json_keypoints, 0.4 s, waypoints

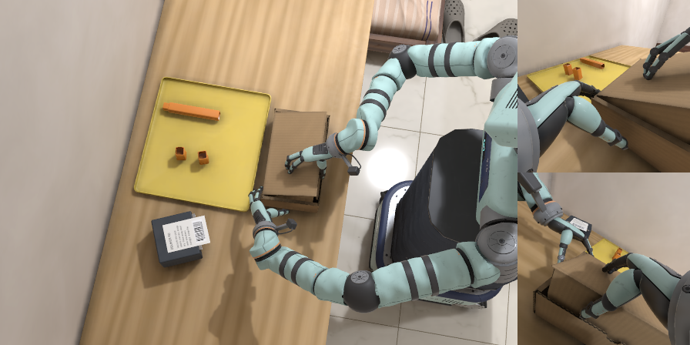R 519 43 885, 13 35 -93, 99 1 15, 76, tips 13 -4 105, 17 82 106, 5 88 104. L 594 123 837, -36 -59 -72, -86 52 0, 81, tips 12 7 104, 18 -86 105, 3 -85 105. Base. Camera 517 577 2567, 7 -29 -95, -98 -18 -2
{"right": {"points": [502.9, 1.1, 996.1, 471.3, 42.0, 877.5, 566.7, 43.2, 891.8], "thumb": [13.4, -4.4, 104.6], "index": [17.3, 81.8, 105.9], "middle": [5.0, 87.6, 103.6]}, "left": {"points": [637.4, 194.0, 923.5, 551.2, 148.7, 837.2, 637.2, 96.6, 837.3], "thumb": [12.4, 7.2, 104.3], "index": [17.8, -86.5, 104.7], "middle": [3.3, -85.4, 105.0]}, "base": [0.0, 0.0, 0.000]}

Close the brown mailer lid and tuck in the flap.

{"right": {"points": [503.6, 0.8, 992.0, 475.4, 41.9, 875.4, 556.9, 43.0, 884.9], "thumb": [12.5, 2.2, 105.8], "index": [17.6, 79.3, 107.0], "middle": [3.9, 80.1, 104.9]}, "left": {"points": [636.7, 193.5, 923.3, 551.8, 147.5, 837.1, 634.3, 97.0, 837.2], "thumb": [12.5, 7.9, 103.8], "index": [18.8, -78.6, 107.0], "middle": [3.3, -86.0, 104.7]}, "base": [0.0, -0.1, 0.000]}
